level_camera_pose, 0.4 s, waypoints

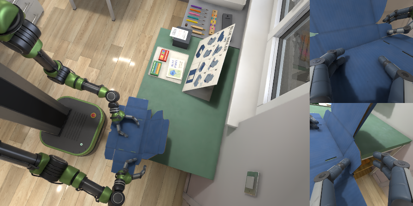R -48 1195 -14, 69 45 56, 71 -29 -64, 54, tips 0 -36 146, 12 35 147, -12 35 147. L -100 1217 192, 73 30 -62, -66 10 -74, 79, tips 0 50 146, 12 -47 147, -12 -46 146. Base. Camera 1995, 3 96 29, 100 -3 0
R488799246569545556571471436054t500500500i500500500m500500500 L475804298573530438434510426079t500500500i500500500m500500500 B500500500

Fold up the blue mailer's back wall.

R488800262569546556572469438033t500510498i500493498m500492498 L475806298573531439434510426080m500499500
